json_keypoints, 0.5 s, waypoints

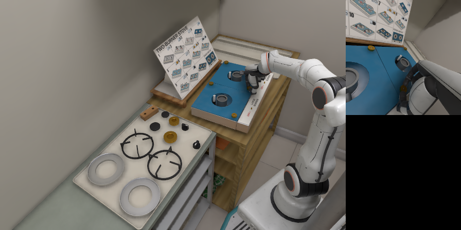R 554 -268 71, 0 0 -100, 83 -55 0, 7, tips 22 47 154, 25 87 155, 9 64 89, -14 61 80, -31 60 72. Base. Camera -77 595 942, 60 -36 -71, -58 -81 -8
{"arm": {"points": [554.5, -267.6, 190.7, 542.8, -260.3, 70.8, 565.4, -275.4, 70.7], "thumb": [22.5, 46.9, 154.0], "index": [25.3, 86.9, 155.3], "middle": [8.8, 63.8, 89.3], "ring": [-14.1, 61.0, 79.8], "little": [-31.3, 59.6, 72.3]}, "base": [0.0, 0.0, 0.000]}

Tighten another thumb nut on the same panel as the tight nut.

{"arm": {"points": [555.2, -267.9, 191.4, 539.1, -258.5, 71.5, 570.2, -277.7, 71.3], "thumb": [22.8, 39.5, 154.8], "index": [25.0, 93.5, 155.6], "middle": [8.8, 62.8, 94.4], "ring": [-14.0, 60.1, 83.5], "little": [-31.4, 59.1, 75.3]}, "base": [0.0, -0.1, 0.000]}
